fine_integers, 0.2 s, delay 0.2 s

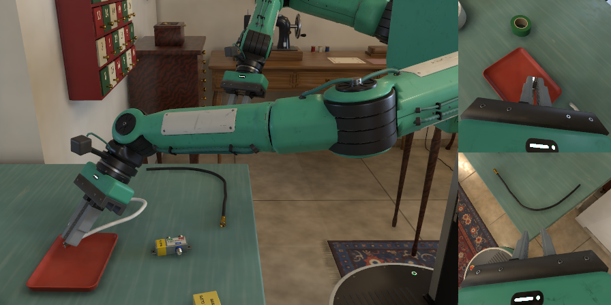R 586 -90 117, 34 49 -80, 81 -58 -1, 24. L 917 292 43, 57 35 -74, 54 -84 1, 9. Camera 731 940 453, -12 -92 -38, -99 13 0
58573,-9017,11684,-24300,-12469,-7959,2353,91667,29157,4302,-26526,-7801,-10244,884

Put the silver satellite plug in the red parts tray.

58600,-9068,11673,-24304,-12475,-7946,2353,91716,28999,3921,-26544,-7779,-10230,0
